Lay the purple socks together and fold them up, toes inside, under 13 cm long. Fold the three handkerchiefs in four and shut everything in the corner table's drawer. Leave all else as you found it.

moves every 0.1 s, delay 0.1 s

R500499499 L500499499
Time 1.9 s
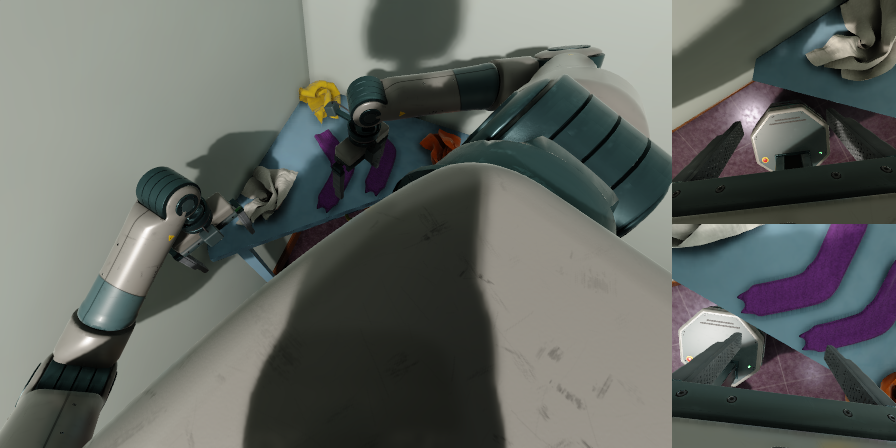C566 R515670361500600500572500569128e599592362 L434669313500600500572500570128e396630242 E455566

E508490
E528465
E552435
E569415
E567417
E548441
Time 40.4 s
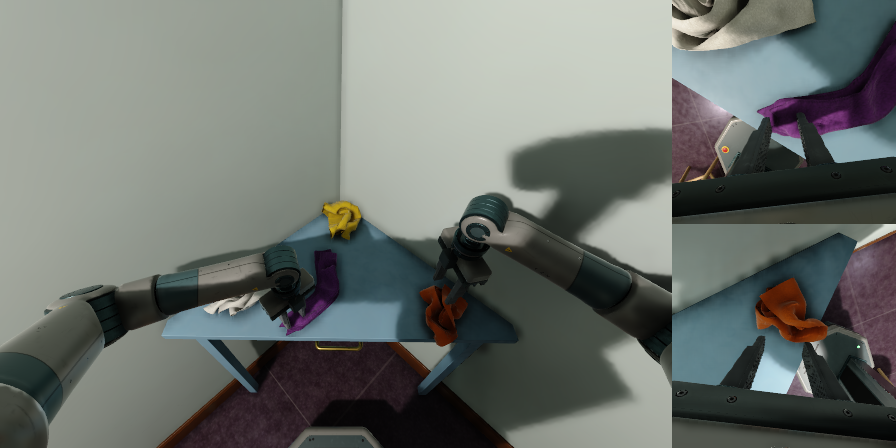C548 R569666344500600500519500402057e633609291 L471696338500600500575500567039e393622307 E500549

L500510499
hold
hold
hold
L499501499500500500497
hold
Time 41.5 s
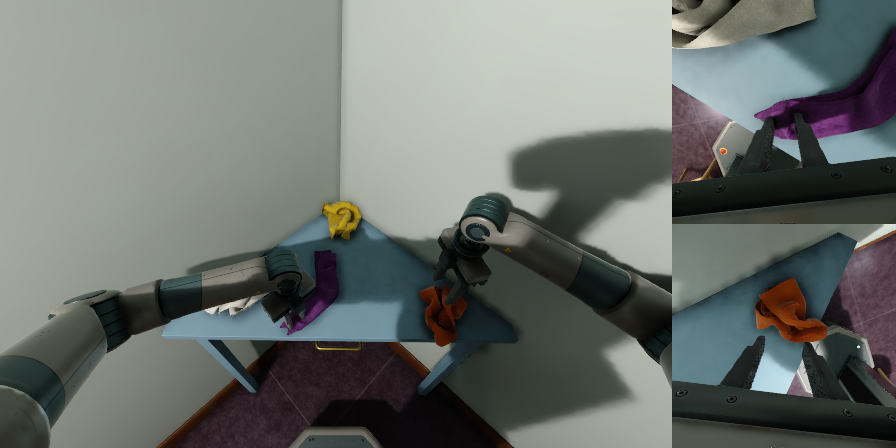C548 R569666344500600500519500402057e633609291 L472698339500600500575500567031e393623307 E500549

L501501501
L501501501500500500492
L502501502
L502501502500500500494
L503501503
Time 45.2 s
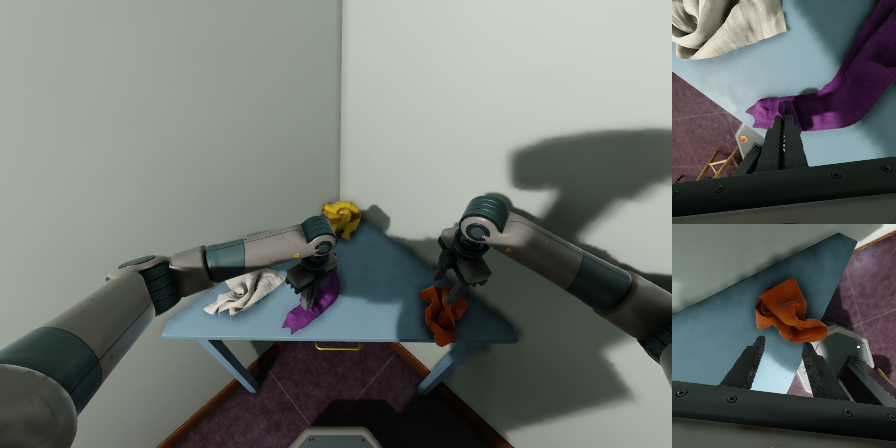C548 R569666344500600500519500402057e633609290 L481689347481597483572525564003e416615324 E500549

L513499512495500506500e535483520
L513499512495500506500e535483518
L512500511496500505500
L511502510496500504500
L510505510497500504500
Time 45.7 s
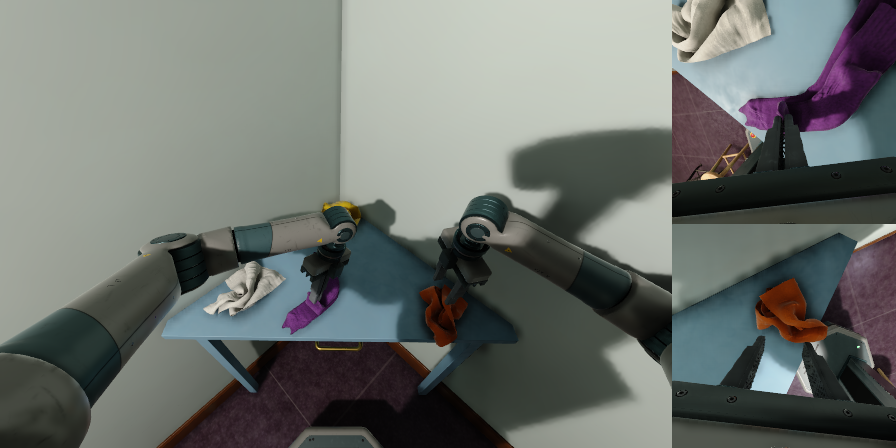C548 R569666344500600500519500402057e633609290 L486689351474594477570535562003e429610330 E500549

L509508509497500504500
L509509508497500503500
L508510507498500503500
L506508505498500502500
L504506504
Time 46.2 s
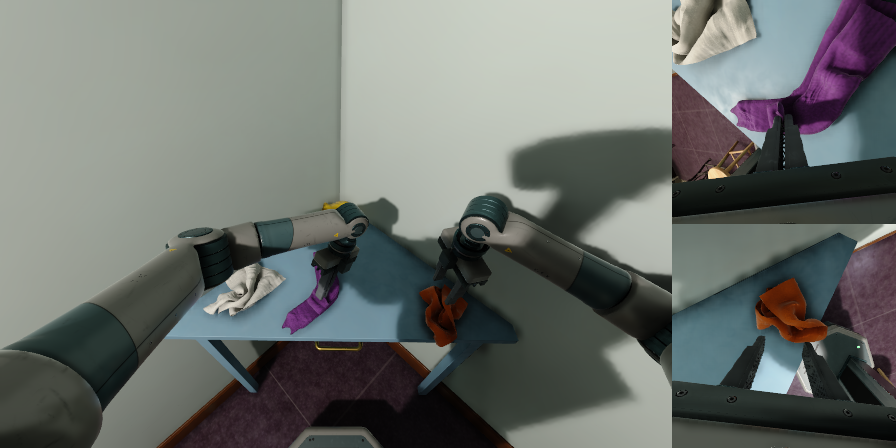C548 R569666344500600500519500402057e633609290 L490693355470591473568541561003e440610331 E500549

L501504502
hold
hold
L499499499
hold
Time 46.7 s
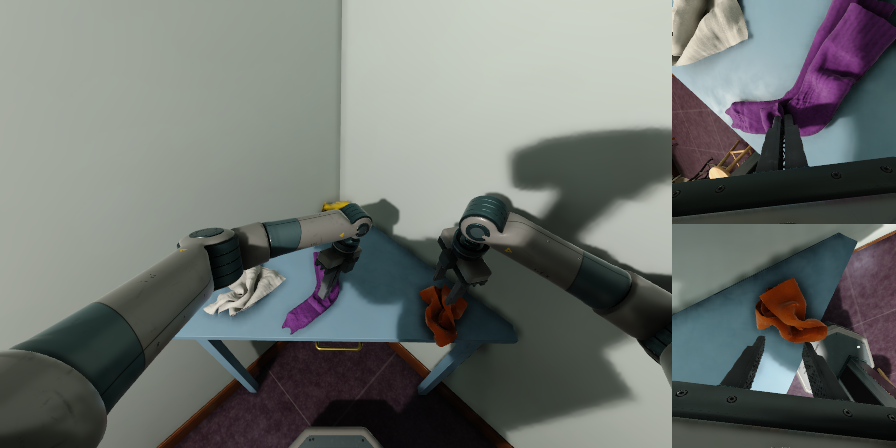C548 R569666344500600500519500402057e633609290 L491694356469591472568542560003e442610331 E500549

hold
L500499499502500498510
L501499500505500495519
L502499501508500491500
L503498503511500488508
L504498504512500487500
L505497505512500487500
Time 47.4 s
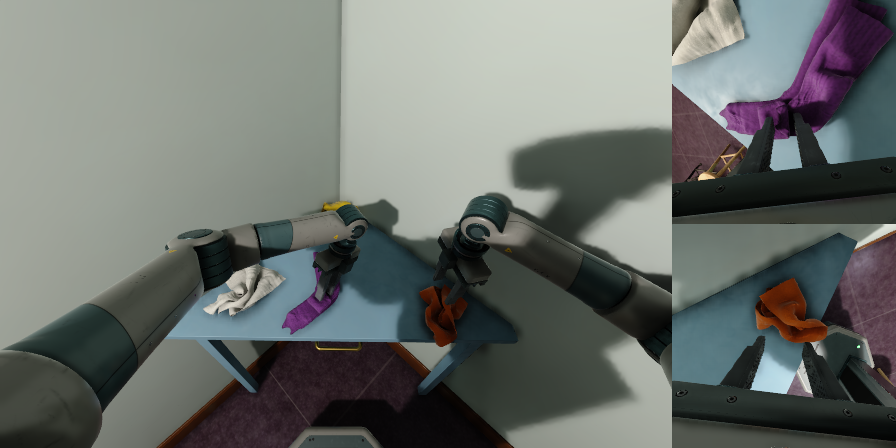C548 R569666344500600500519500402057e633609290 L491694357477595480571530563030e432610330 E500549

L507498505510500489500
L509498507508500491500
L511499509506500493500
L512498510504500495500
L512498511504500495500
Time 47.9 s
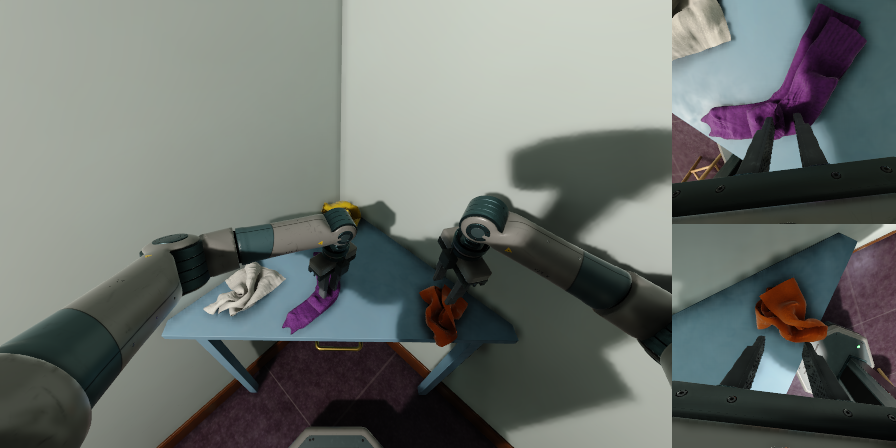C548 R569666344500600500519500402057e633609290 L495694360490599492574513566030e426611329 E500549

L511498511503500496500
L510498509504500496500
L507497507503500497500
L504494503503500497500
L501488501503500496504
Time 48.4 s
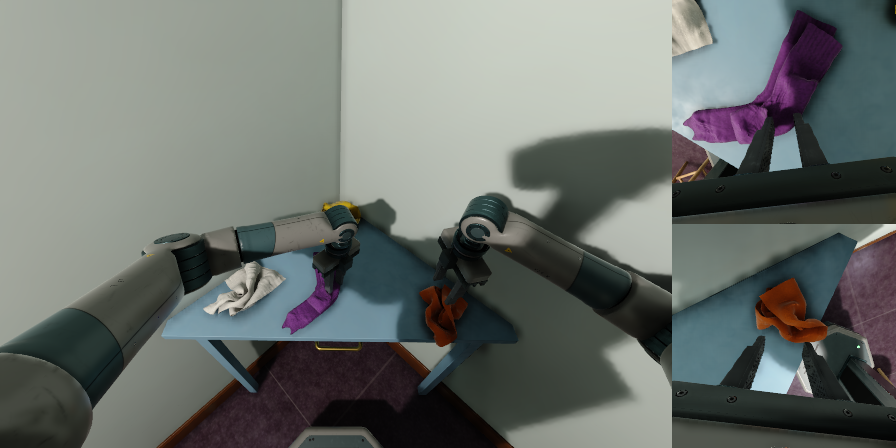C548 R569666344500600500519500402057e633609290 L499693364495600496574506566030e427611329 E500549

L499482499503500496500
L498477498503500497506
L497477497502500498500
L496480495502500498500
L493487493
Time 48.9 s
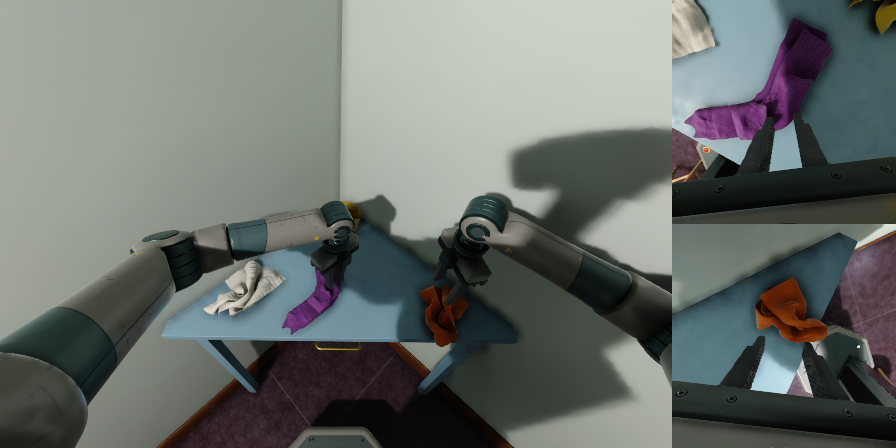C548 R569666344500600500519500402057e633609290 L499686364499600500575501566035e422609330 E500549

L489493490
L483497484
L476500478e475506489
L469501472e468507486
L465502468e463507483
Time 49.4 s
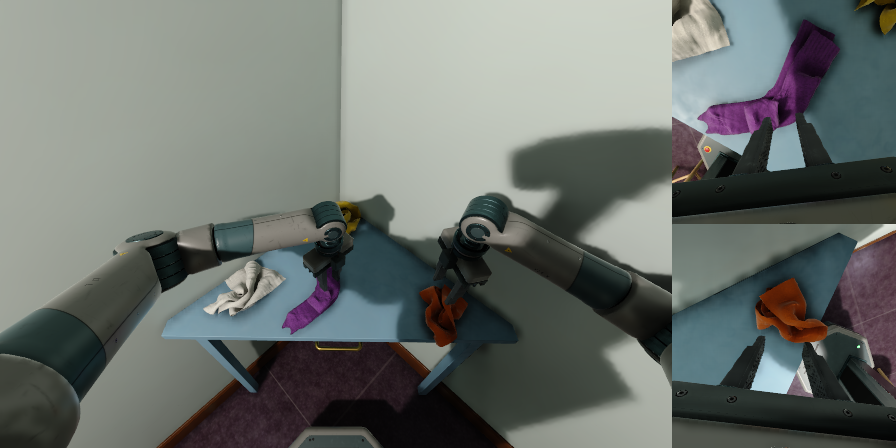C548 R569666344500600500519500402057e633609290 L494684359500600501575499567036e413610327 E500549

L463502466e461505482
L462502464e461504481
L464503465499500500500
L466503468
L472503474
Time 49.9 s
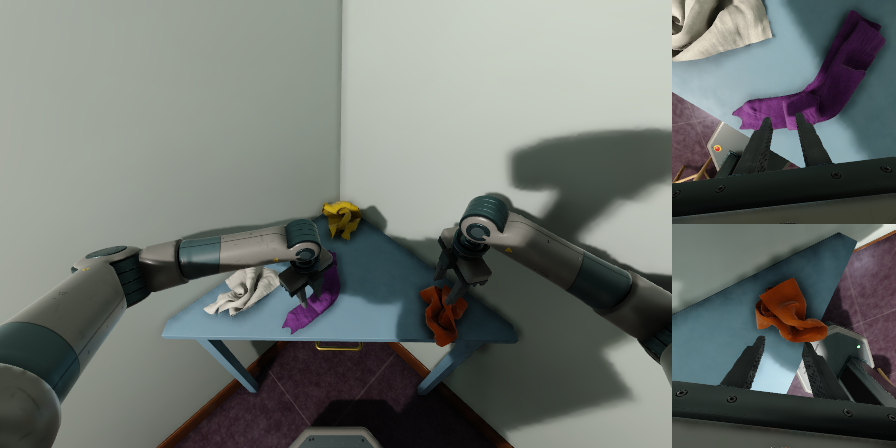C548 R569666344500600500519500402057e633609290 L480685346500600501575499567036e397611320 E500549

L477504479
L484506485
L489509489
L493511492
L495510495
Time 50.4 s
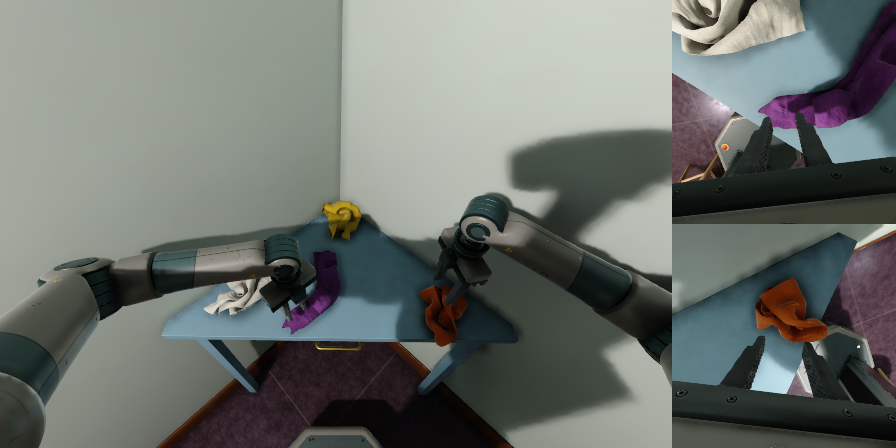C548 R569666344500600500519500402057e633609291 L472688339500600500575500567036e391612315 E500549

L497507497
hold
hold
hold
hold
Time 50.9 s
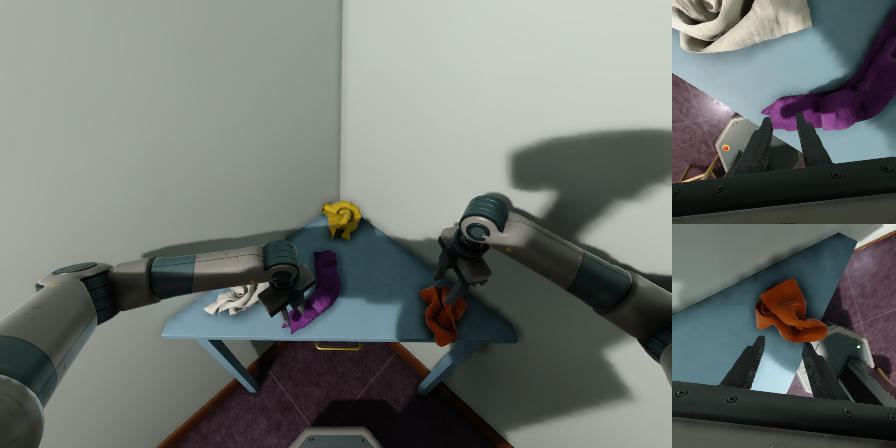C548 R569666344500600500519500402057e633609291 L471690339500600500575500567036e391613315 E500549

L500502499
L500505499
L500510500
L500514500
L499517500
L499518499
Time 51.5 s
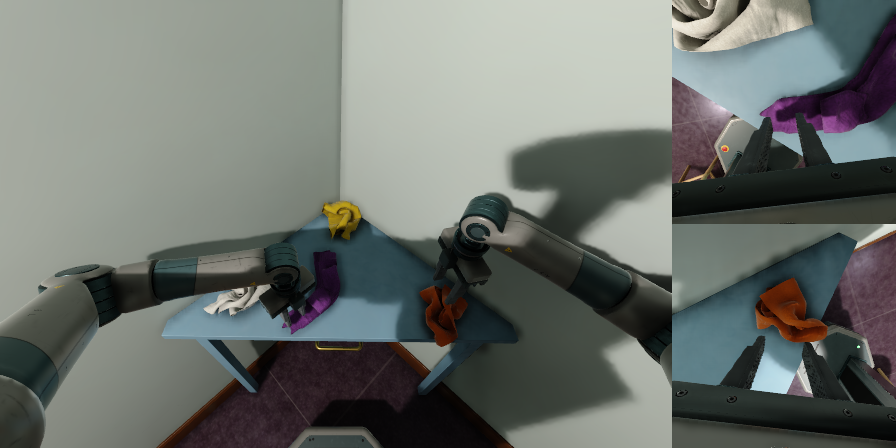C548 R569666344500600500519500402057e633609291 L472694339500600500574500567036e391614314 E500549

L500515499
L500511499
L500506499
hold
hold
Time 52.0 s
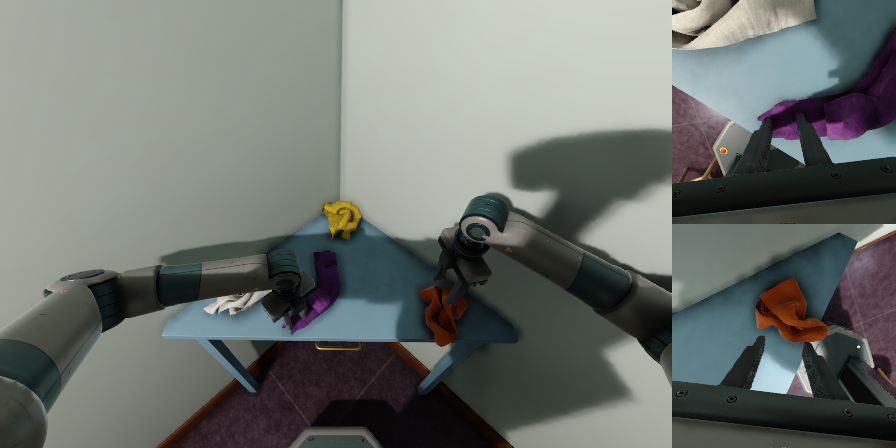C548 R569666344500600500519500402057e633609291 L472698339500600500575500567036e392616313 E500549

L500501499500500500497
hold
hold
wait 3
L500501499500500500494
hold
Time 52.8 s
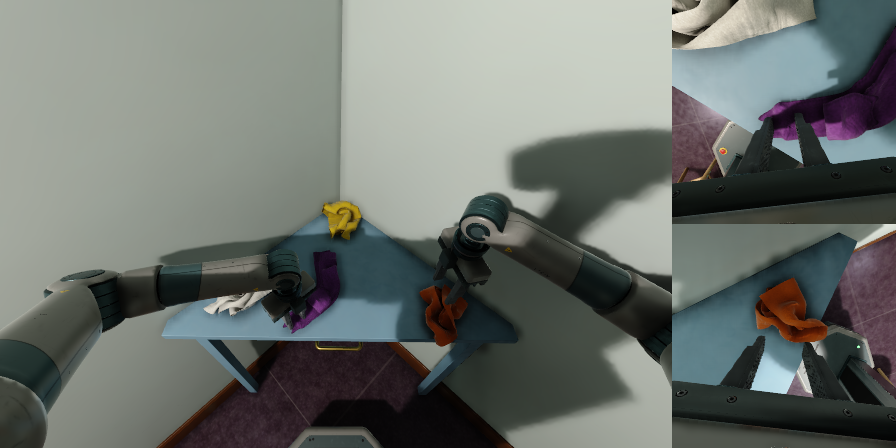C548 R569666344500600500519500402057e633609291 L472698339500600500575500567027e392616313 E500549

L500501500500500500493
L501501501
L502501501500500500492
L502501502
L502501502500500500495
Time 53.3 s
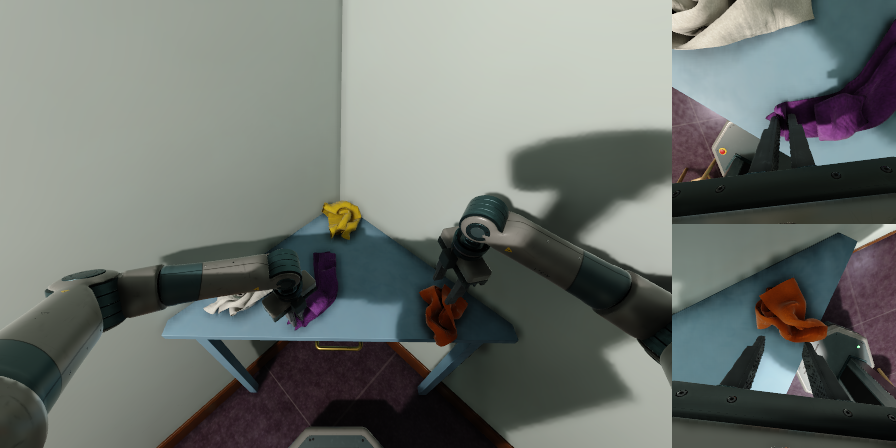C548 R569666344500600500519500402057e633609291 L472698340500600500575500567012e393616313 E500549

L502501502
L502501502500500500495
L502501502
L502501502
L502501502
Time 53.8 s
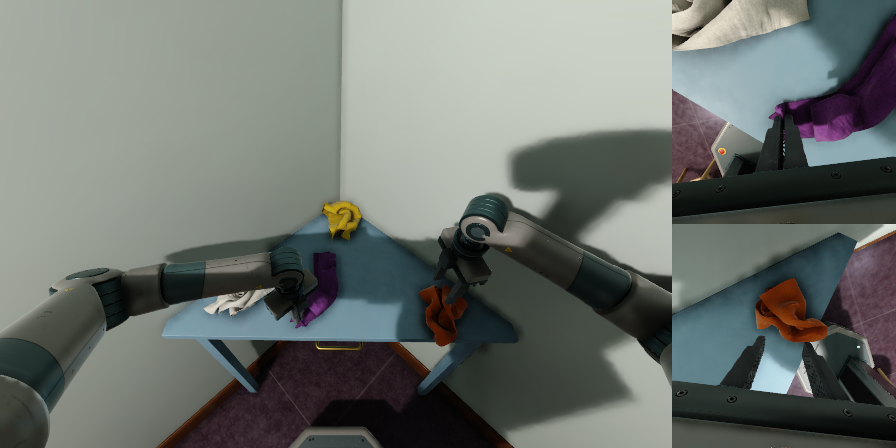C548 R569666345500600500519500402057e633609291 L473698341500600500575500566003e394616314 E500549

L502501501
hold
L501501500
hold
L501500500
L501499501499500501500
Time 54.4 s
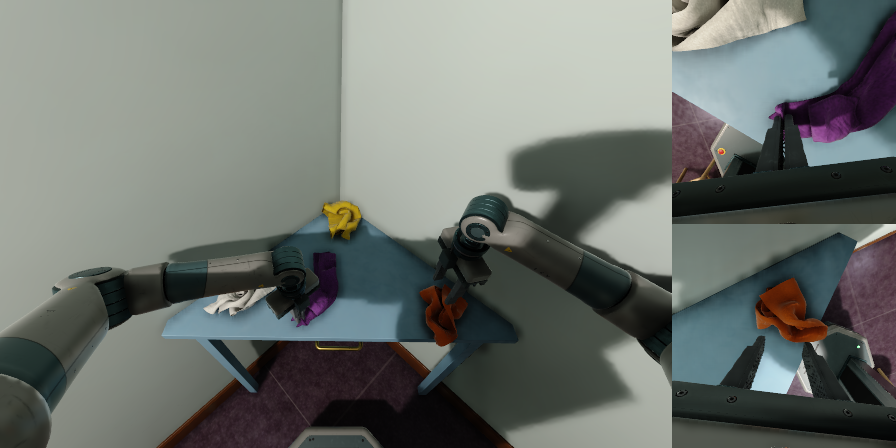C548 R569666345500600500519500402057e633609291 L474698341500600500575500567003e395616315 E500549

L501496501
L502492501498500503500
L502487502497500504500
L503485502496500505500
L503484502495500505500
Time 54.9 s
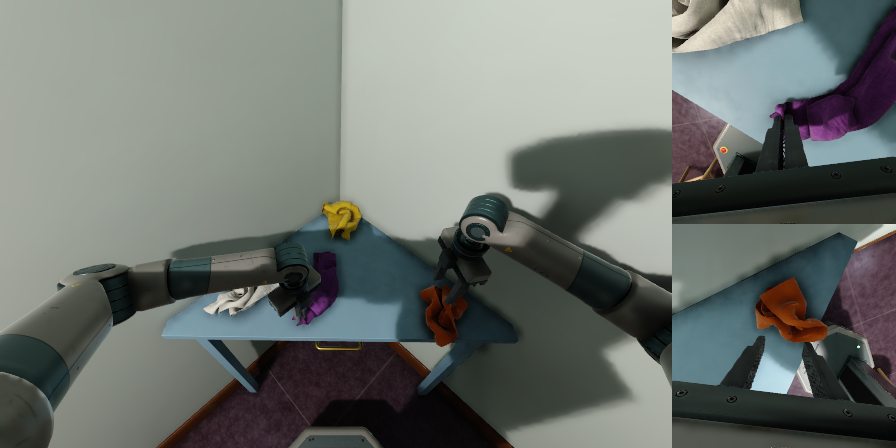C548 R569666344500600500519500402057e633609290 L475696342497600498575503566003e398615317 E500549

L504485503495500505500
L505486504495500505500
L506487506495500505500
L507487507495500506500
L508489508495500506500
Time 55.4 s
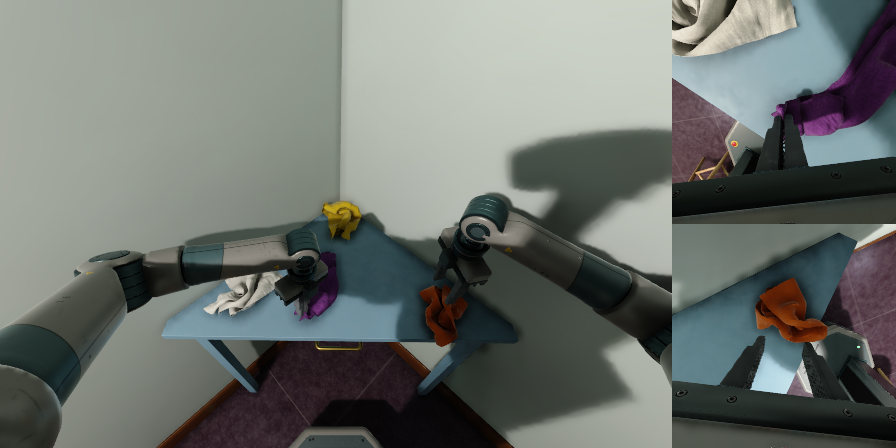C548 R569666344500600500519500402057e633609290 L477691343491599491574513566003e405612323 E500549

L509491508495500506500
L510493508495500506500
L511495509495500506500
L511497509495500506500
L511497511495500507500
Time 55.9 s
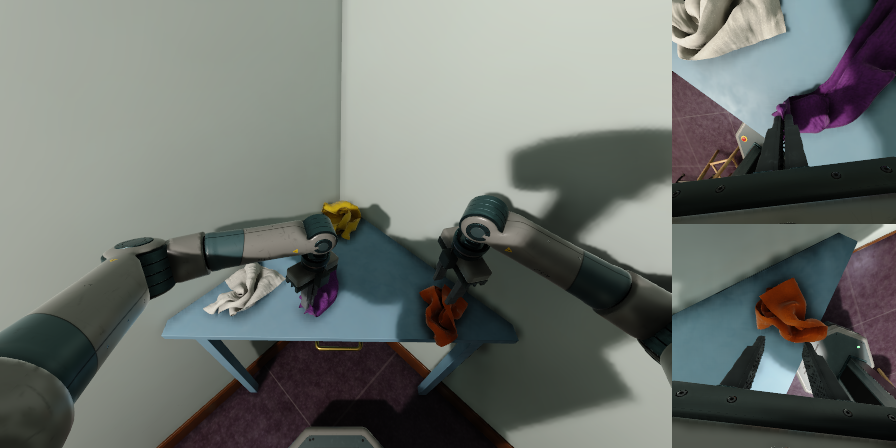C548 R569666344500600500519500402057e633609290 L481688347482597484573524565003e415610328 E500549

L511498510494500506500
L511498510495500506500
L510501509495500506500
L510503509496500506500
L509506509496500505500
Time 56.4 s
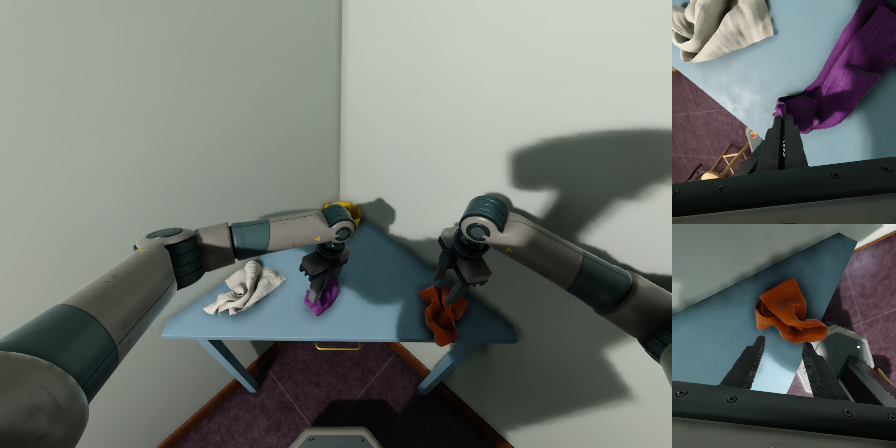C548 R569666344500600500519500402057e633609290 L485688351474594477570535562003e428608331 E500549

L509508508496500504500
L507508506497500503500
L505507504498500503500
L503505502499500502500
hold
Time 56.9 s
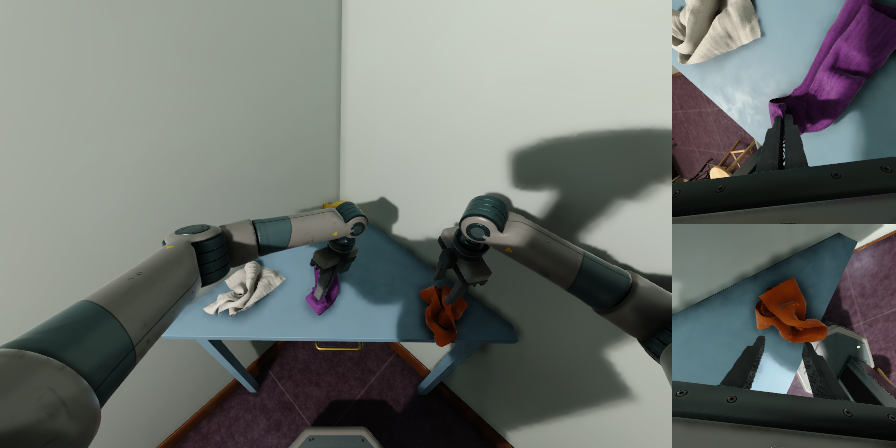C548 R569666344500600500519500402057e633609290 L488691354469591472568542561003e438608332 E500549

hold
L499499499
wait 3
L500499500502500498510
L500500500504500495519
L502500502508500491500
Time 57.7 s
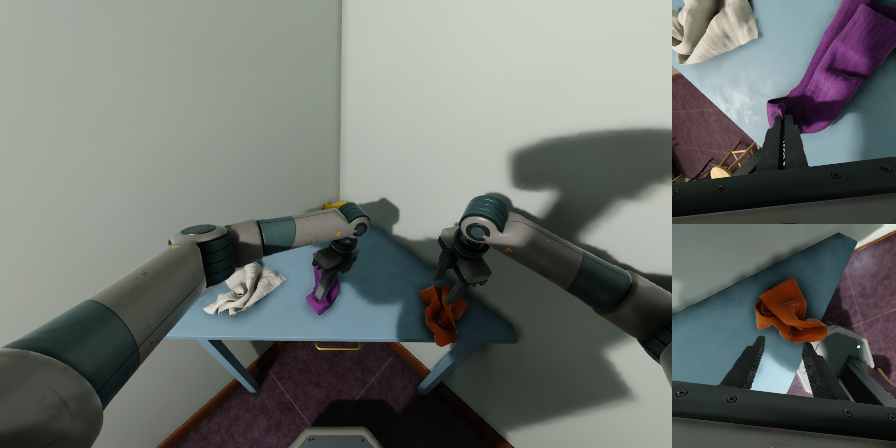C548 R569666344500600500519500402057e633609290 L489691354469591473568541561003e437608332 E500549

L503500502511500488527
L504499504512500486500
L506498505512500487500
L507498506510500489500
L509499507508500491500
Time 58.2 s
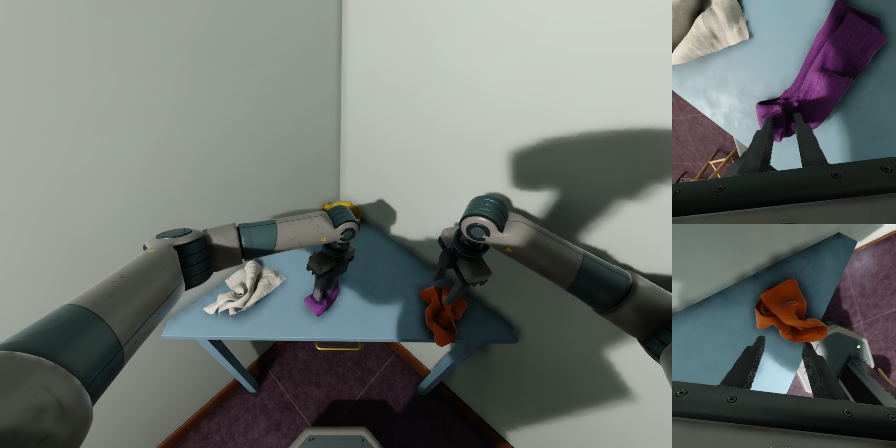C548 R569666344500600500519500402057e633609290 L491692356484598486573521565030e425610330 E500549

L510500509506500493500
L512500510504500494500e502504497
L513500511504500495500
L513500511504500496500
L512500511504500497500
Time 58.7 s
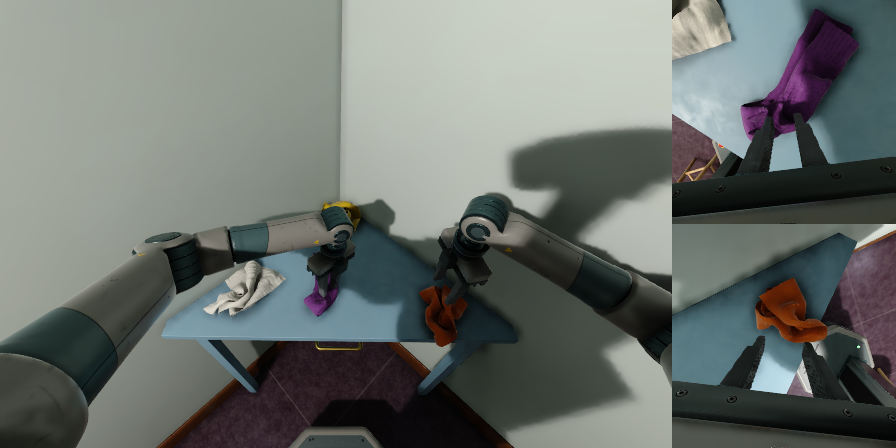C548 R569666344500600500519500402057e633609290 L495692360493599493574510566030e424611329 E500549

L510498510503500497500
L508494507503499497500
L506490505503497496504
L505484503503494496500
L503479503503492497506
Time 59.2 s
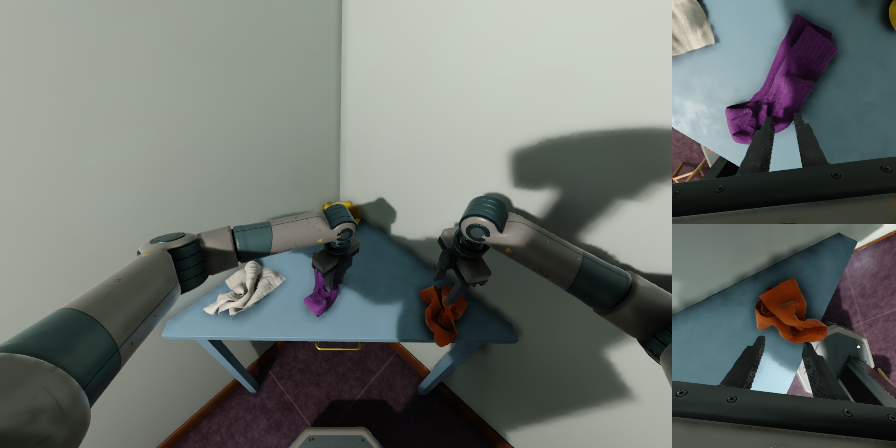C548 R569667344500600500519500402057e633609290 L499691363497600497573504568034e424611329 E500549

L503478503503490498500
L502481503502489498500
L501488505501487499500
L498494507500486500500
L496498512500485500500
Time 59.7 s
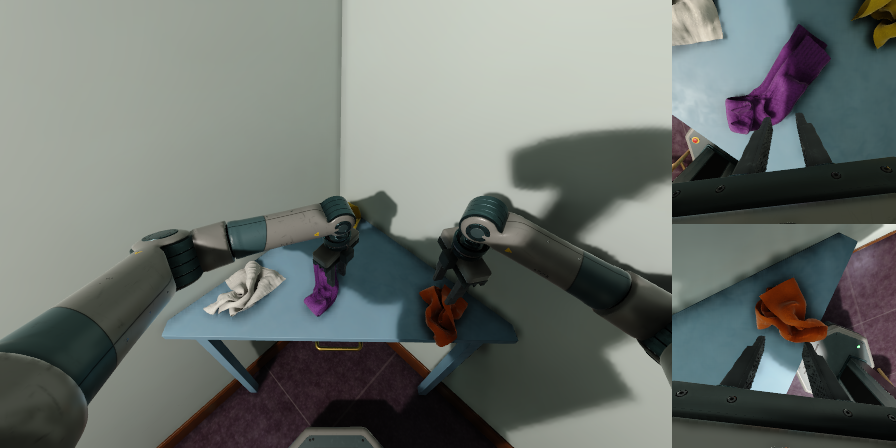C548 R569667344500600500519500402057e633609290 L500684365500600500563500578036e423609330 E500549

L495499516500483500500
L493500520501482500500
L492500522501480500500
L490501525501479500500
L490501527500479500500
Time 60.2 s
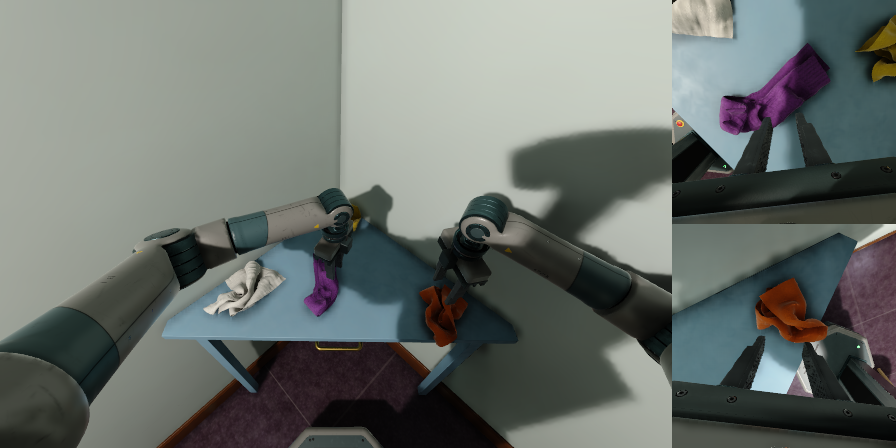C548 R569667344500600500519500402057e633609290 L499684372500600500543500590036e425609330 E500549

L489501527500479500500
L489501527500479500500
L490500526501480500500
L490501525501482500500
L491500522501484500500
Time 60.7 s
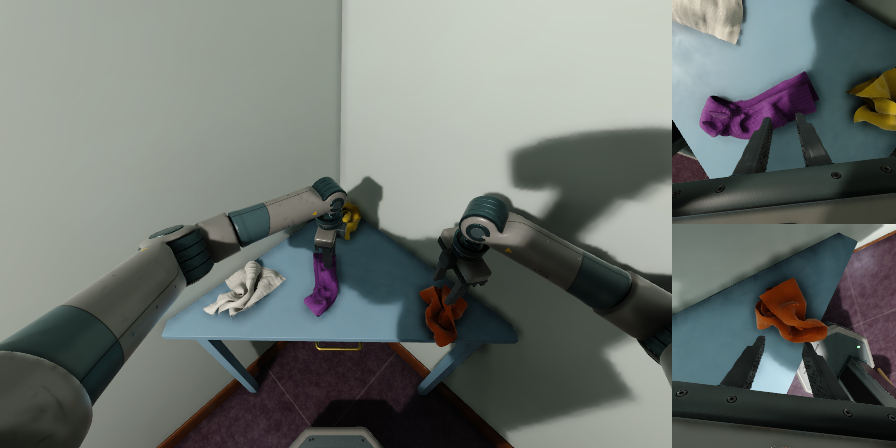C548 R569667344500600500519500402057e633609290 L495685383500600499516501599036e428608332 E500549

L492500519501487500500
L494500514501490500500
L495500510501493500500
hold
hold
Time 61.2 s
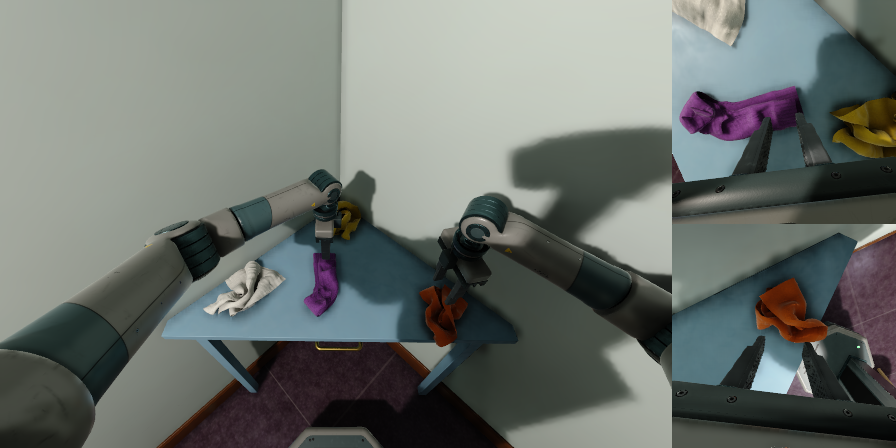C548 R569667344500600500519500402057e633609290 L493685390500600500501500600036e431606332 E500549

hold
hold
L498498494500501500500
L497498489500504500495e494506496
L495497479500507500500
L493496471500511500495
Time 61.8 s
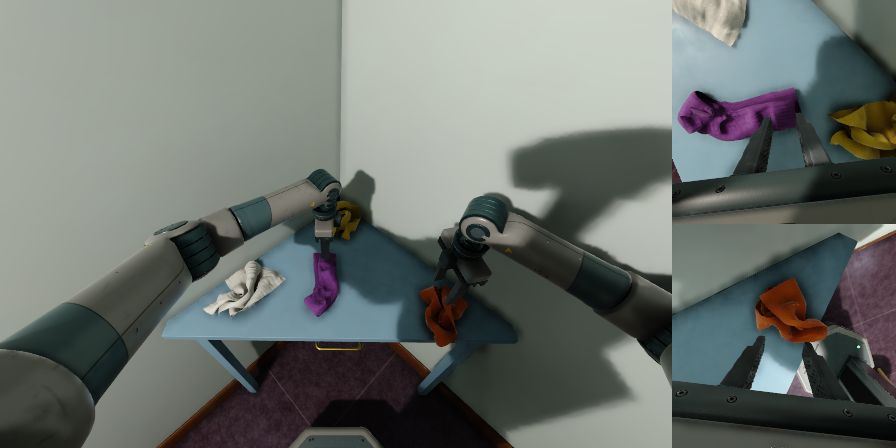C548 R569666344500600500519500402057e633609290 L492685388500600500503500600031e428608331 E500549

L489495462500514500500
L488494454500517500495
L486494448499520500500
L486494445499522500495
L485494445499523500500
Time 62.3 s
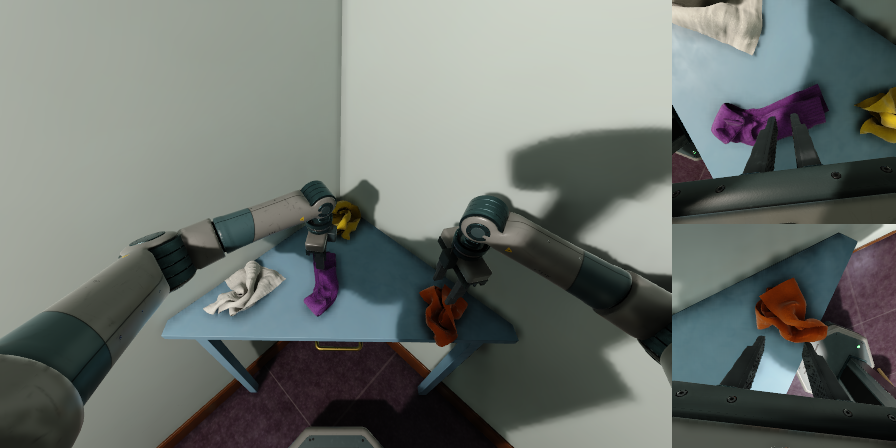C548 R569666344500600500519500402057e633609290 L488683373499600501522499598016e415610327 E500549

L485494445499523500496
L486495449499522500500
L487495454499521500500
L488496462499518500500e480502490
L489497471499516500497
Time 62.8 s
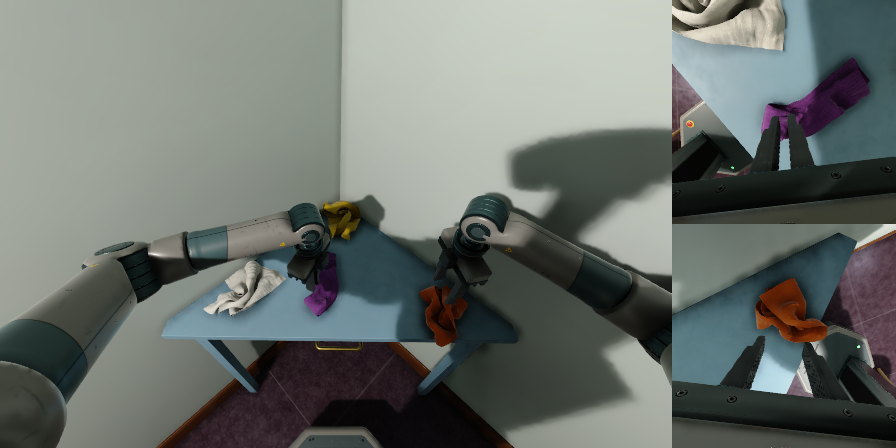C548 R569666344500600500519500402057e633609290 L483681354500600501550499587012e403611323 E500549

L491502480499514500500
L493508487499512500500
L494515491499510500500
L495520494499509500500
L495522496500507500500
